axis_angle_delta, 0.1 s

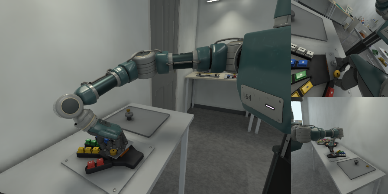R 516 -68 68, -3 0 -100, -95 -31 3, 24, tips 15 27 124, 24 65 126, 6 66 126, -10 40 66, -21 39 60. Base. Camera 385 355 407, 2 -95 -31, -100 -1 -3

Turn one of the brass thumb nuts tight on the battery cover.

position: 0.1 -0.1 -0.2; rotation: -0.19 0.10 0.98 4.3; gripper: 1.6; thumb: 0.0 0.2 0.0; index: 0.0 -0.6 0.0; middle: 0.0 -0.5 0.0; ring: 0.0 0.0 0.0; little: -0.1 0.0 0.0
base: 0.0 0.0 0.0
